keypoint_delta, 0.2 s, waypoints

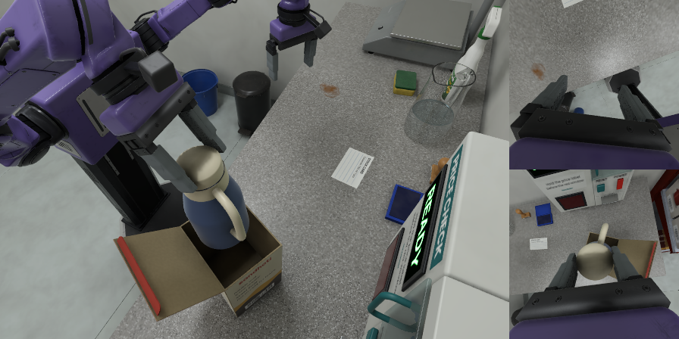R -93 320 252, 46 85 -24, -46 0 -89, 62. L 63 473 671, 0 100 0, -88 0 -48, 94. Camera 718, -5 80 60, 100 6 0

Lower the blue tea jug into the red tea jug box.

R500518501496500490505500507 L500500500499501502500501500
